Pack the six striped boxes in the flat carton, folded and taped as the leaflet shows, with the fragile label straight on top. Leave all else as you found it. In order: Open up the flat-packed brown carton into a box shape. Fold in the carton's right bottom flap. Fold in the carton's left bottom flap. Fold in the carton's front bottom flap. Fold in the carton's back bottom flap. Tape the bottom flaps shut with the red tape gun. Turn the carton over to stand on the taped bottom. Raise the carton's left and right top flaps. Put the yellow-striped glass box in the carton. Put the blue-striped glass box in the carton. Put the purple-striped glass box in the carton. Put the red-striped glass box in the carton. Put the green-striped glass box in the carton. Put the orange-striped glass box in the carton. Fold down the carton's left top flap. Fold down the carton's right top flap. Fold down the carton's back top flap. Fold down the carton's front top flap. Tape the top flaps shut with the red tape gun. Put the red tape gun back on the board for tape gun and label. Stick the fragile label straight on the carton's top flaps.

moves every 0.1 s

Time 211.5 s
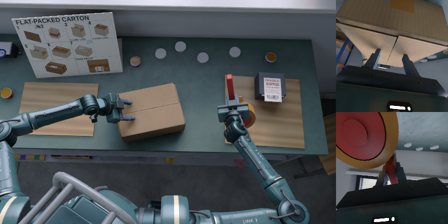C572 R568760351514556582404526499022e590707239 L469780344563576514479499598060e369719304

R476486511516508504500
R473487511517504503500
R470488510517501504500e496516512
R470488510516499504500
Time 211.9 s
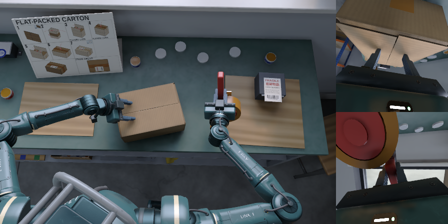C572 R556755355516535592402518510022e589714244 L469780344563576514479499598060e369719304

R472487510515496505500
R473490508513491506500
R473491507512488506500
R473491506511487505500
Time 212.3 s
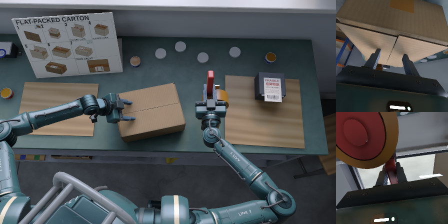C572 R544750359501516599400508499022e587720246 L469780344563576514479499598060e369719304

R473491506510486505500
R476491506509486505500
R480492505508489505500
R486494502506493503500
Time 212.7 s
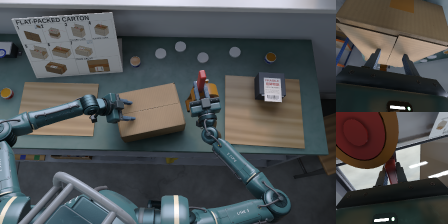C572 R534747361482503598402501482022e586725247 L469780344563576514479499598060e369719304

R491497501504495501500
hold
hold
hold
hold
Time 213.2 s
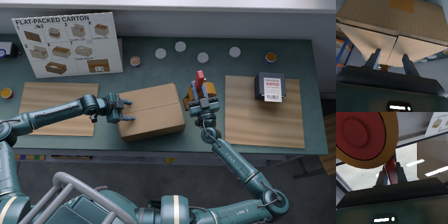C572 R532747361479500598402501479022e585727247 L469780344563576514479499598060e369719304

R498498500501500501500
R495497499
R491496498
R489497498
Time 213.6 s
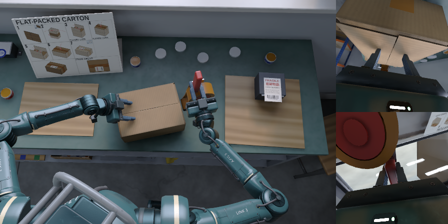C572 R530745360479500598402500479022e585727247 L469780344563576514479499598060e369719304

R489500499501500500500
R492503499
R494506499500499501500e498503503
R496507499e499501502
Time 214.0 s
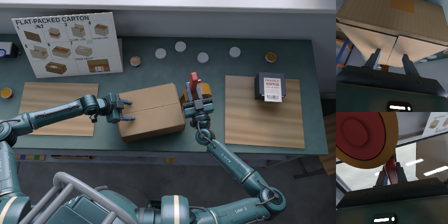C572 R527747360479499598402502479022e584729249 L469780344563576514479499598060e369719304

R497506500
R497504500
R498500499
R498496499
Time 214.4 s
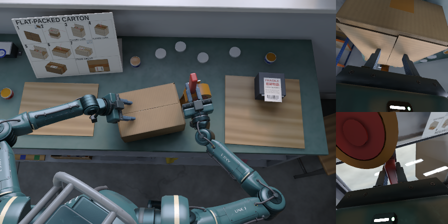C572 R527748360479499598402502479022e584730249 L469780344563576514479499598060e369719304

R498490499
R498485500
R498482500
R498480500
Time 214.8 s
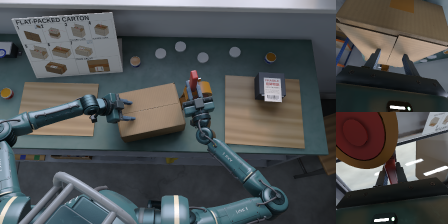C572 R527742360479499598402502479022e585727249 L469780344563576514479499598060e369719304

R498480500
R497480499
R493484498
R489489498500500502500
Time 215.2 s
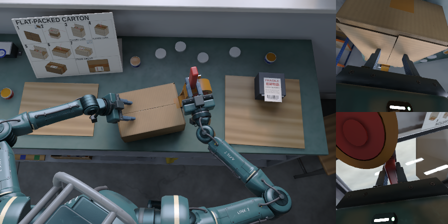C572 R526735359479499598402501479022e586723249 L469780344563576514479499598060e369719304

R486495498500500500500
R483499497500500500500
R482502497501500498500
R480503496501500497500
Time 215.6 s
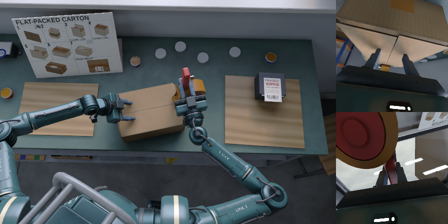C572 R518734358479498598402503479022e584726252 L469780344563576514479499598060e369719304

R479504496
R479504496500499498500
R483504497500499498500 L501505498
R489504498500500498500e496503507
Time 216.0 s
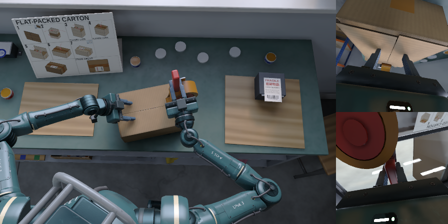C572 R511734356478498598402506479022e582730256 L469780344563576514479500598060e369719304

R495504500
hold
R500504500
hold
L501504498499501501540
L500500500499501501540
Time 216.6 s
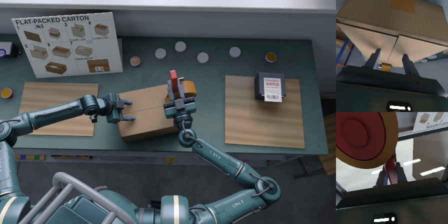C572 R510734356479498598402506479022e581730257 L469780344563576514479500598063e369719304

L499495503499500501540
L497489513500500501538
L494487523500500502500
L491491534499500503500
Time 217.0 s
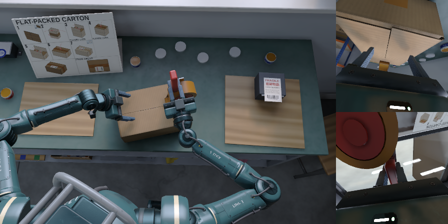C572 R510734356479498598402506479022e581730257 L467777348562578513479500598100e370717304

L489496543499500503500
L488500545499500503500
L489502542500500504500e525500508
L491505532500500503500e523500507
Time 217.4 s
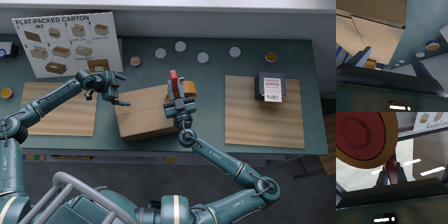C572 R510734356479498598402506479022e581730257 L462776366558581512480500598110e379718307

L494508523500500502500
L497512512
R499504500 L499513505
R496504499 L499511501
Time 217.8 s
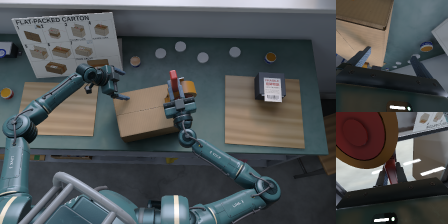C572 R509734356479498598402506479022e581730257 L461780373556582511480500598110e385720308

R490504498500500498500 L500507501
R481504497500500497500 L500506500
R474504496500500496500
R469503495500500496500
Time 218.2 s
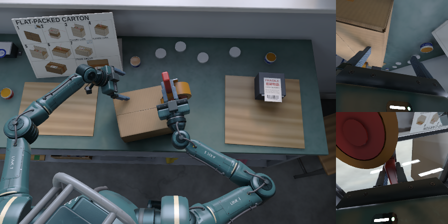C572 R502733355479498598403510479022e578734261 L461781373557581511480501598110e385721308

R467503494500500495500
R466503494500500494500e481515520
R466504494501500492500e479513521
R466505495502500488500e479513520
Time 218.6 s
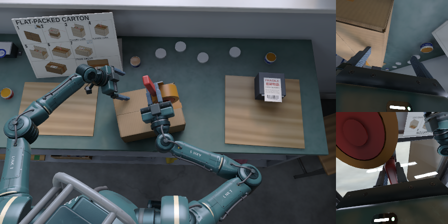C572 R488733351479498598404519480022e569740269 L461781373557581511480501598110e385721308

R466507495502500485500e477512520
R467510495503500484500e476511519
R467512494503499483500e475510518
R468515495502500483500e475510516
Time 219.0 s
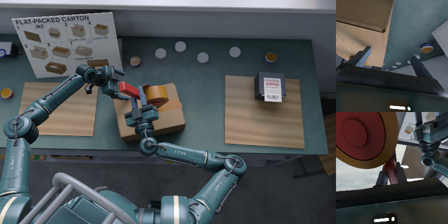C572 R476734349479498598410540481022e559744278 L461781373557581511480501598110e385721308

R468517495502500483500e473510515
R469519495502500484500e474509513
R470521495502500484500
R471523495502500484500
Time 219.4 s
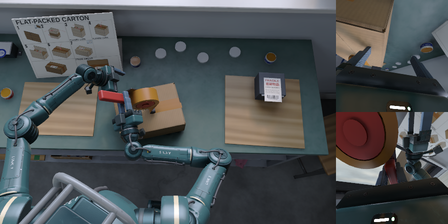C572 R461740346478498598428568485022e548748284 L461781373557581511480501598110e385721308

R472525495501500485500
R474526496501500485500
R475527496501500486500e476506506
R476526496501500487500
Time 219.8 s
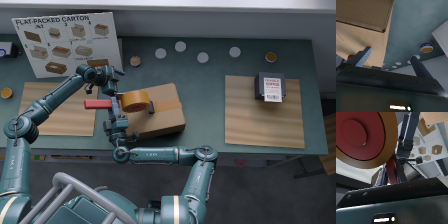C572 R450749344478499598450586490022e537750288 L461781373557581511480501598110e385721308

R475525496501500489500
R473521495500500492500
R470515494499499497500
R468509494498499501500e469506501
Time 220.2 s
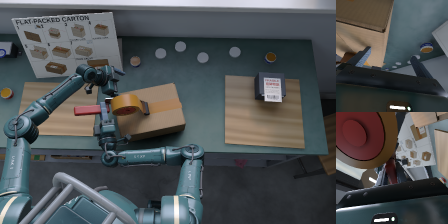C572 R440756342479499598465593493022e526753289 L461781373557581511480501598110e385721308

R467506494e467505500
R466504494e466506498
R466505493e467506496
R467505493e468504495
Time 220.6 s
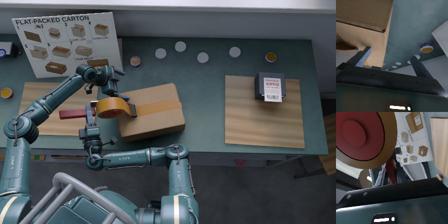C572 R424757338478499598466594493022e512754289 L461781373557581511480501598110e385721308

R470505494
R477504496
R485504497
R493503499
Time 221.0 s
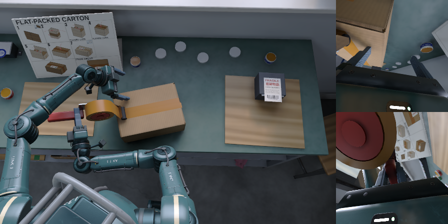C572 R414757336478499598466594493022e502755287 L461781373557581511480501598110e385721308

hold
hold
hold
R498503500
R495503500
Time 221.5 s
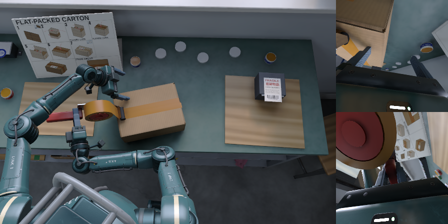C572 R414757336478499598466594493022e501755287 L461781373557581511480501598110e385721308

R490502499
R487501499
R484500498
R484501498
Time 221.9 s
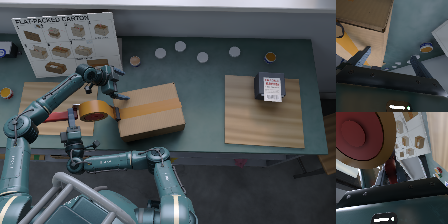C572 R408757335478499598465593493022e496754286 L461781373557581511480501598110e385721308

R486504498
R491506499
R497505500
R503506501
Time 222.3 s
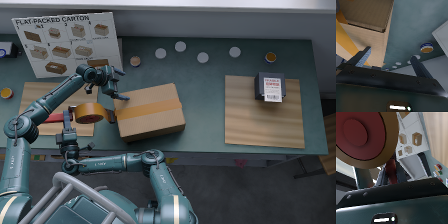C572 R404758334478500598462592491022e492755284 L461781373557581511480501598110e385721308

R507508502501500498500
R506509502
R505512501500500498500e503501501
R504516502e501501499
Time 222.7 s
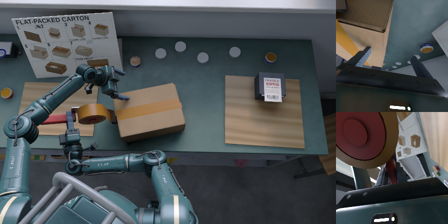C572 R406762335477500597462592491022e494756284 L461781373557581511480501598110e385721308

R504517502e500502497
R504516502e499503497
R504512502e499502498
R504508503e500501499
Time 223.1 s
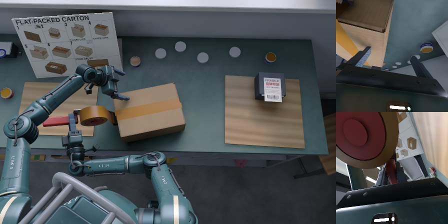C572 R406769334477500597461592491022e494757282 L461781373557581511480501598110e385721308

R504505503
hold
hold
R501500502
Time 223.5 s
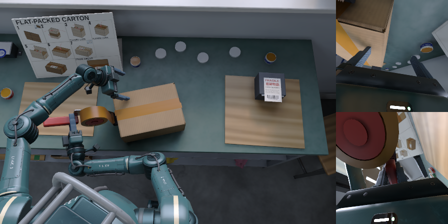C572 R406770334477500597462592491022e493757282 L461781373557581511480501598110e385721308

R498498501
R492491499
R488482498 L500504500
R489470498 L499498500
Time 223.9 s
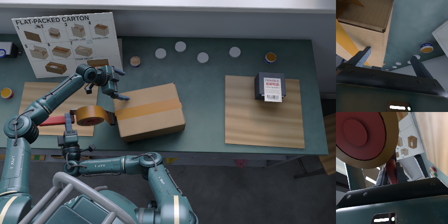C572 R403765334478500598463592491022e490756282 L461781373557581511480501598110e385721308

R496462499 L498489500
R506459499501500501500e507491512 L494473500
R517463498500500502500e516493513 L488462500
R530470498500500504500e528498512 L482458499
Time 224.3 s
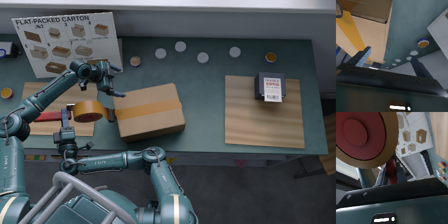C572 R407749333478501598460591490022e493753286 L457769372556582512480500598110e380716308

R540478497500500506500e538502509 L480461498
R547483497500500507500e543504506 L484470499
R549485497499500507500e545503502 L490481499
R547486498499500507500e544502500 L495491499
